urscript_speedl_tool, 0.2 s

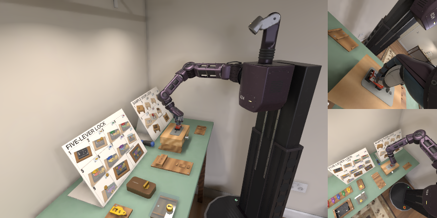R 85 522 1067, 0 100 -6, 93 -2 -37, 0, tips 16 29 105, 19 39 104, 5 39 103, -8 35 51, -18 34 46. Base. Camera 652, -1 37 93, 100 2 0

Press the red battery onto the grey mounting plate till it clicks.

speedl(in_tool([0.001, 0.002, 0.023, 0.00, 0.00, 0.00]), a=5)
rq_move(255)
set_thumb([-0.015, 0.000, -0.001])
set_index([0.000, 0.005, 0.000])
set_middle([0.000, 0.005, -0.003])
set_ring([0.000, 0.000, 0.000])
set_little([0.000, 0.000, 0.000])
set_base([0.000, 0.000, 0.00])
